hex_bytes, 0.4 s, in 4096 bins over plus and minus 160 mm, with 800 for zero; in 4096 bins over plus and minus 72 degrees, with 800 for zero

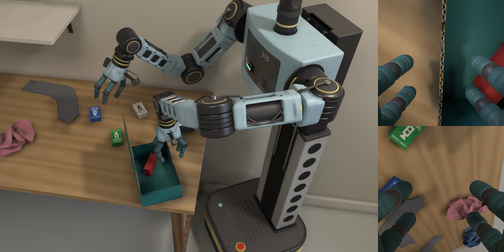R -293 803 955, -44 88 -15, -40 -34 -85, 55, tips 19 -35 131, 19 36 131, -19 36 131, -19 -35 131. L -72 972 826, 4 99 -15, -95 0 -31, 54, tips 19 35 131, 19 -35 131, -19 -35 131, -19 35 131. Base. Camera 1031, 0 71 71, 100 0 0

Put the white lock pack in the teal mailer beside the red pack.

7CA5BF94B84B83297382F8008008008008008008008008008008008008FA82D5F88077CF8AE92D8007F080080081D8018008187FF8007E1804800800800
